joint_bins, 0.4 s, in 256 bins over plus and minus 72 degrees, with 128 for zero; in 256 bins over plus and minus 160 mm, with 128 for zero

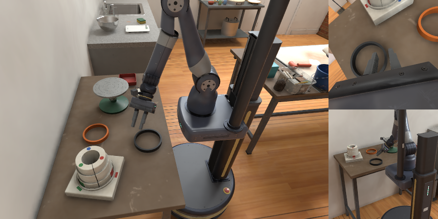R joints 4 32 128 93 41 29, 390 124 64, 34 64 -70, 88 -47 0, 28. Torso joints 515. Base. Camera 357 750 700, -11 -75 -65, -99 12 3

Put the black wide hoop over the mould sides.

128 129 128 129 128 127 65 128 128 128 128
